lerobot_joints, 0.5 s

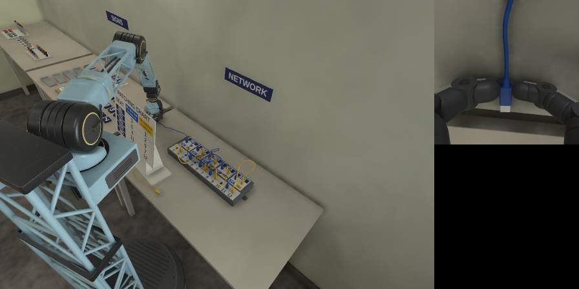R joints -19 83 6 63 -10 34 -137, 800 311 3, 1 2 -100, -97 25 0, 12, tips 0 -20 158, 30 125 156, 0 15 160, -30 125 157. Torso joints 772. Base. Camera -250 -558 1050, 68 26 -69, 41 -91 6
{"j1.pos": -19.0, "j2.pos": 82.7, "j3.pos": 6.4, "j4.pos": 62.8, "j5.pos": -9.9, "j6.pos": 34.1, "j7.pos": -137.5, "grip.pos": 8, "thumb_x.pos": 0.0, "thumb_y.pos": -19.6, "thumb_z.pos": 157.8, "index_x.pos": 30.3, "index_y.pos": 125.5, "index_z.pos": 156.1, "middle_x.pos": 0.0, "middle_y.pos": 15.3, "middle_z.pos": 159.9, "ring_x.pos": -30.3, "ring_y.pos": 124.9, "ring_z.pos": 156.8, "t1.pos": 771.6, "forward.pos": 0.0, "left.pos": 0.0, "turn_left.pos": 0.0}

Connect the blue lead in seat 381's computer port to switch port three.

{"j1.pos": -11.3, "j2.pos": 82.5, "j3.pos": 14.4, "j4.pos": 66.6, "j5.pos": -8.9, "j6.pos": 28.2, "j7.pos": -145.2, "grip.pos": 8, "thumb_x.pos": 0.0, "thumb_y.pos": -21.0, "thumb_z.pos": 157.6, "index_x.pos": 30.3, "index_y.pos": 122.7, "index_z.pos": 158.4, "middle_x.pos": 0.0, "middle_y.pos": 15.0, "middle_z.pos": 159.4, "ring_x.pos": -30.3, "ring_y.pos": 121.1, "ring_z.pos": 159.7, "t1.pos": 771.4, "forward.pos": 0.0, "left.pos": 0.0, "turn_left.pos": 0.0}
